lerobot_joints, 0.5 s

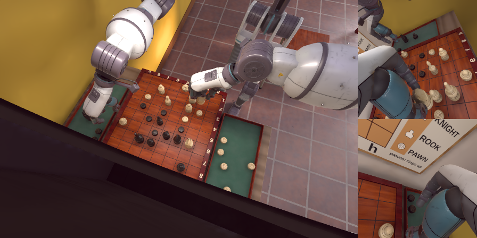R joints 48 33 -28 85 19 -79 30, 813 -363 138, -4 -13 -99, 98 -22 -1, 28, tips 21 24 153, 22 91 155, 9 54 93. L joints 83 35 -90 113 58 -52 25, 569 -79 180, 0 0 -100, -51 86 0, 15, tips 21 -32 153, 23 -81 155, 9 -55 84. Torso joints 553. Base. Camera 890 30 754, -31 -21 -93, -53 85 -1
{"right_j1.pos": 48.1, "right_j2.pos": 33.2, "right_j3.pos": -27.7, "right_j4.pos": 85.3, "right_j5.pos": 18.9, "right_j6.pos": -78.9, "right_j7.pos": 29.7, "right_grip.pos": 23, "right_thumb_x.pos": 21.2, "right_thumb_y.pos": 24.4, "right_thumb_z.pos": 153.5, "right_index_x.pos": 21.9, "right_index_y.pos": 91.3, "right_index_z.pos": 154.8, "right_middle_x.pos": 8.9, "right_middle_y.pos": 54.1, "right_middle_z.pos": 92.6, "left_j1.pos": 82.8, "left_j2.pos": 35.0, "left_j3.pos": -90.1, "left_j4.pos": 113.3, "left_j5.pos": 57.9, "left_j6.pos": -52.1, "left_j7.pos": 25.2, "left_grip.pos": 13, "left_thumb_x.pos": 21.5, "left_thumb_y.pos": -32.2, "left_thumb_z.pos": 153.0, "left_index_x.pos": 22.9, "left_index_y.pos": -81.2, "left_index_z.pos": 154.9, "left_middle_x.pos": 8.9, "left_middle_y.pos": -54.7, "left_middle_z.pos": 83.9, "t1.pos": 553.4, "forward.pos": 0.0, "left.pos": 0.0, "turn_left.pos": 0.0}

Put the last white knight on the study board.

{"right_j1.pos": 49.5, "right_j2.pos": 34.2, "right_j3.pos": -22.1, "right_j4.pos": 72.5, "right_j5.pos": 20.1, "right_j6.pos": -71.4, "right_j7.pos": 32.3, "right_grip.pos": 24, "right_thumb_x.pos": 21.3, "right_thumb_y.pos": 24.3, "right_thumb_z.pos": 153.5, "right_index_x.pos": 21.9, "right_index_y.pos": 91.0, "right_index_z.pos": 154.7, "right_middle_x.pos": 8.9, "right_middle_y.pos": 54.2, "right_middle_z.pos": 92.8, "left_j1.pos": 77.2, "left_j2.pos": 20.9, "left_j3.pos": -89.0, "left_j4.pos": 108.9, "left_j5.pos": 39.5, "left_j6.pos": -64.1, "left_j7.pos": 50.6, "left_grip.pos": 0, "left_thumb_x.pos": 21.4, "left_thumb_y.pos": -37.2, "left_thumb_z.pos": 152.0, "left_index_x.pos": 23.2, "left_index_y.pos": -76.7, "left_index_z.pos": 153.8, "left_middle_x.pos": 8.9, "left_middle_y.pos": -54.7, "left_middle_z.pos": 83.8, "t1.pos": 553.8, "forward.pos": -0.1, "left.pos": -0.2, "turn_left.pos": 0.0}
